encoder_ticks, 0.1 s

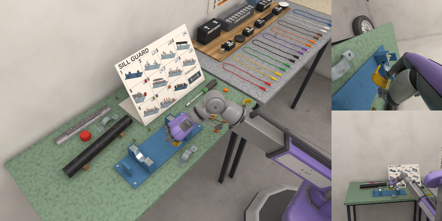R joints -27 123 171 22 -78 -72, 636 366 93, 56 3 -83, -2 100 2, 4, tips 15 30 122, 15 64 122, 7 33 71, -8 28 64, -17 31 57. Torso joints 264. Base. Camera 247 813 929, 45 -48 -75, -75 -66 -2
1743,3444,171,2297,1164,1232,4,15,30,122,15,64,122,7,33,71,-8,28,64,-17,31,57,264,0,0,2048

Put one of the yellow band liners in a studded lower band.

1742,3445,171,2296,1163,1233,0,16,38,120,16,56,120,7,32,71,-8,28,63,-16,31,58,238,0,0,2048
